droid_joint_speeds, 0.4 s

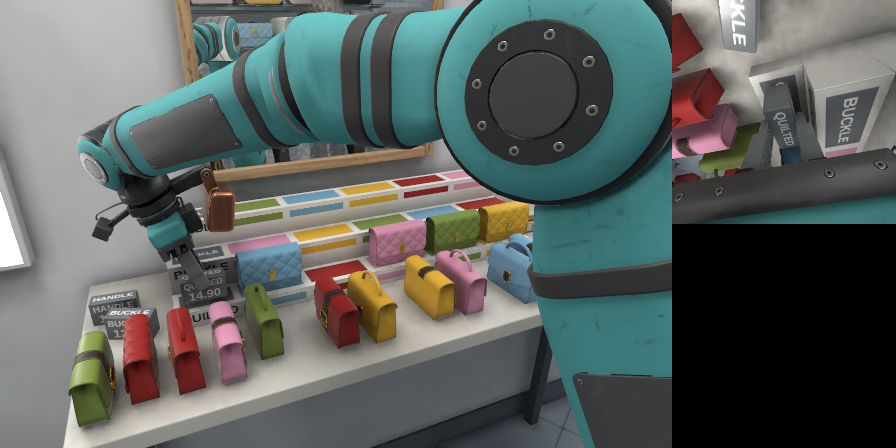R joints -28 19 88 -17 83 123, 744 289 73, -2 -34 -94, 100 -3 -1, 27. Base. Camera 77 345 436, 84 -37 -40, -41 -91 -1

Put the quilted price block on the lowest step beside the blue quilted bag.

[0.00, 0.00, 0.02, -0.01, -0.03, 0.01, 1.00, 0.000, 0.000, 0.000]
